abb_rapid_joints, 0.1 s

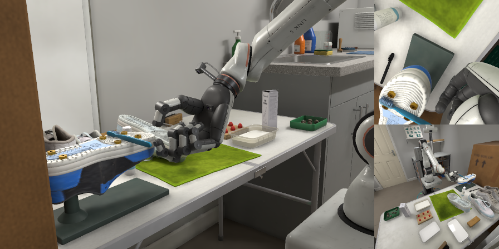R joints -3 -10 139 47 68 45, 450 265 863, 19 98 0, 0 0 -100, 12, tips 24 43 155, 25 90 157, 9 62 105, -14 57 94, -31 56 85. Torso joints 282. Base. Camera -112 767 1072, 66 -71 -24, -74 -67 -3
MoveAbsJ [-3.1,-10.3,138.8,46.7,68.3,44.8], vmax, fine, tool0;
g_MoveTo 11.7;
Set_thumb [24.4,42.6,154.9];
Set_index [24.9,89.7,156.8];
Set_middle [9.0,61.5,105.0];
Set_ring [-14.1,57.2,93.7];
Set_little [-30.6,55.6,84.6];
Set_torso [282.1];
Set_base [0.0,0.0,0.0];

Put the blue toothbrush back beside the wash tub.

MoveAbsJ [-5.5,-9.3,138.6,48.9,65.9,45.6], vmax, fine, tool0;
g_MoveTo 11.5;
Set_thumb [24.3,42.1,154.7];
Set_index [24.8,89.3,156.7];
Set_middle [8.5,61.7,105.4];
Set_ring [-14.5,57.1,94.0];
Set_little [-29.7,55.6,84.6];
Set_base [0.1,-0.2,0.0];
